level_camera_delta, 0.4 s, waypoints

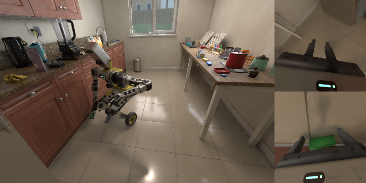R -747 1223 1399, -30 95 -5, 14 0 -99, 110. L -260 626 647, -36 53 -77, -45 63 64, 32. Base. Camera 1247, -2 50 87, 100 4 0

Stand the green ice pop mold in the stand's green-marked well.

R467493497497502521500 B500500500
